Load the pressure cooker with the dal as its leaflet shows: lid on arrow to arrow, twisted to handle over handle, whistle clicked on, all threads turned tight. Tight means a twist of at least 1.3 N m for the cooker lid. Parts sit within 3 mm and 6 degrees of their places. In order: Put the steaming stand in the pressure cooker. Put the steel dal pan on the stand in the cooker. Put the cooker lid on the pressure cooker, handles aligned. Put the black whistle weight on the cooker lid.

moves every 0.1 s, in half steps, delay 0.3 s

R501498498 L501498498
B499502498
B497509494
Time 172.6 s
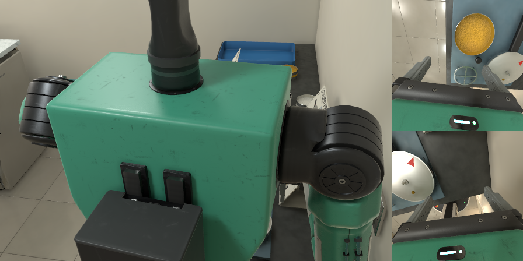C534 R566715463500600499595500469110e563694376 L470707521499600499595500469110e386646482

B495518488
B492527482
B489535477
B487543471
B485550466
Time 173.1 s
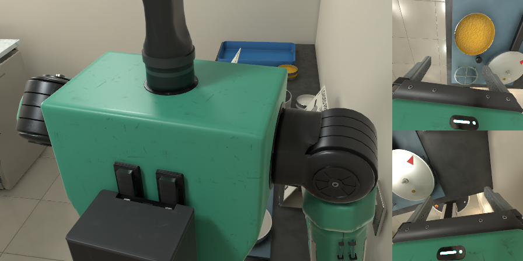C534 R563715460500600499594500466110e556694374 L469707522499600499594501466110e383646486

B484556462
B483561459
B482564456
B481568454
B481569454
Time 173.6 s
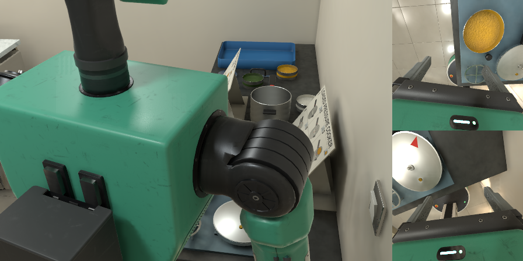C534 R547715452500600499590500456110e534694368 L460707524499600500590500456110e373646495

B480569454
B480568454
B482563457
B483560459
B484554463
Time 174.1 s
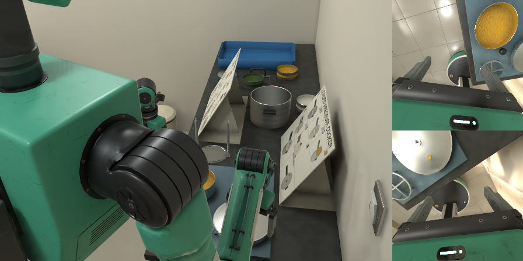C534 R522715443500600499581499441110e496694362 L449707528499600499581500441110e359646515

B486549467
B488543471
B490535477
B492526482
B494516488
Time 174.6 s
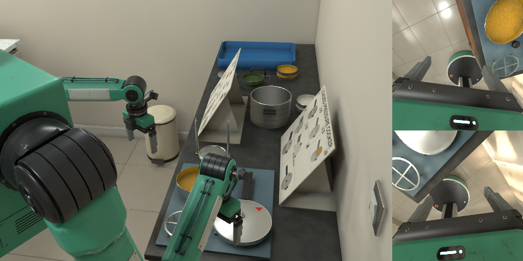C534 R500715439500600499571499430110e459694363 L440707534499600500571500430110e348646536

B497508494
B500506496
B504511493
B508520486
B511530478
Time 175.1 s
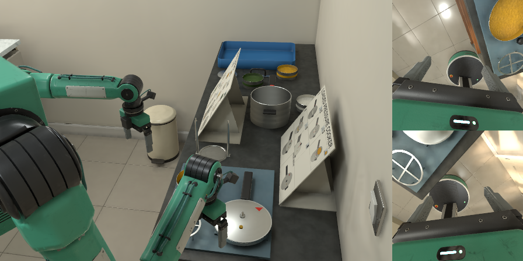C534 R494715437500600499568500427110e450694364 L439707535499600500568500427110e347646542

B514538472
B516546467
B519553461
B521558457
B523560455
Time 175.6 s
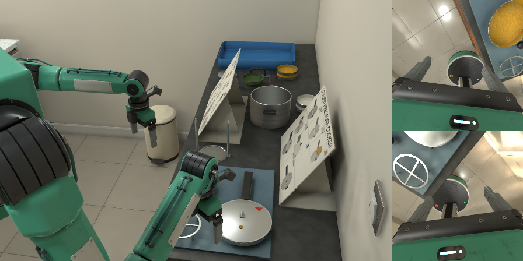C534 R490715444500600499562500421110e440694375 L443707546499600500562500422110e352646560

B525565452
B525566451
B525567451
B524564454
B522561456
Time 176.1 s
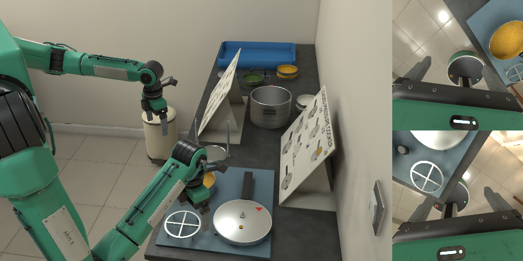C534 R485715457499600499548500412110e423694397 L456707566499600500548500412110e368646595

B521556458
B519551461
B516545467
R499500496 B513538473
B510528480
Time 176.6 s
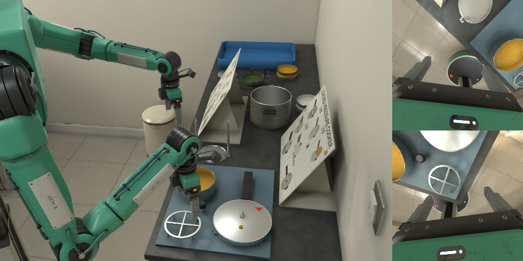C534 R481715470499600499533499406110e410694420 L469707582499600500533500406110e388646625

B507518486
B503509493
hold
hold
hold
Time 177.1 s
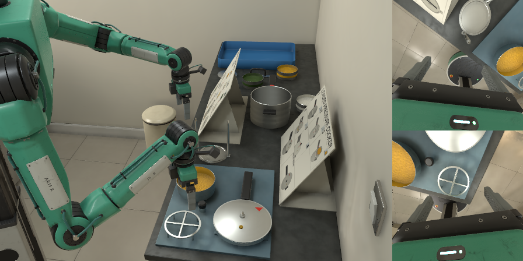C534 R480715476499600499527499404110e406694430 L476707589499600500527500404110e397646636

hold
hold
hold
hold
hold
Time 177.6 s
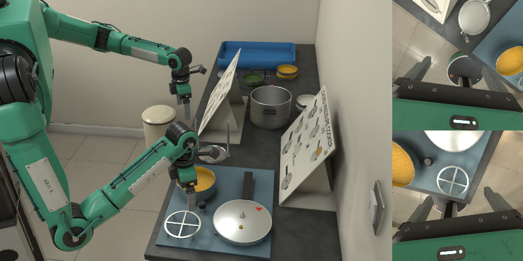C534 R480715476499600499526499404110e406694431 L476707588499600500527500404110e398646636

R499498497
R501496503501498498500
R508490515503494497500
R514480528504490493500e527494500
R519470540506486489500e539492496
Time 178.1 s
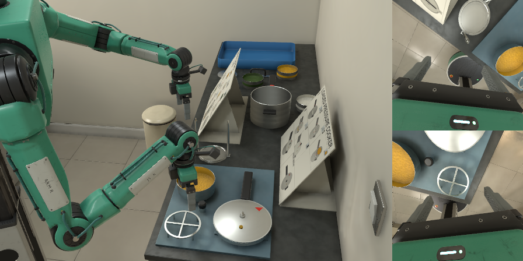C534 R480715476500600499527500404110e407694431 L476707588499600500527500404110e398646636

R524460550509482486500e548488495
R526454563509476484500e558486498
R524446573510472482500e566480496
R522440581511468480500e575474495
R514438585513466481500e580468493
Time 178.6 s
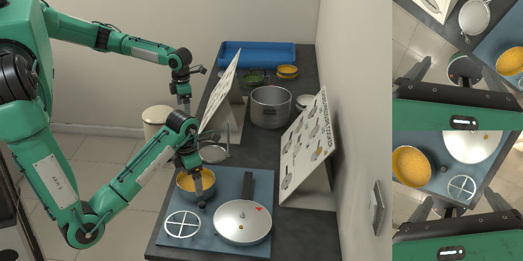C534 R486707488509599506541501409110e417692431 L476707588499600500527500404110e398646636

R507436589511462478500e585462490
R497436587511458480500e592454490
R487442580508458482500e590448488
R478450573505456485500e591440486
R469458562502456486500e592430484
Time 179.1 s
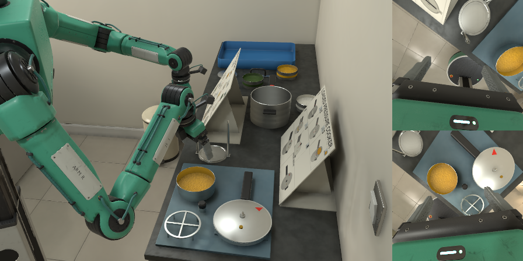C534 R490693509523596518566499424110e433685429 L476707588499600500527500404110e397646636

R464470547499458489500e588422481
R460482531496458492500e585416477
R461494515493462496500e580410476
R464506494490466499500e570406472
R467512479487470502500e564400471
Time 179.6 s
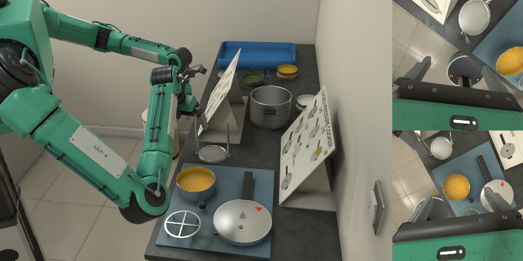C534 R483682526525592529590489458110e462664424 L476707588499600500527500404110e397646637

R472518463486476504500e554402469
R479522449485482508500e547402467
R486524439482486509500e538404466
R493522430482490509500e530406468
R495518425482496509500e523408468
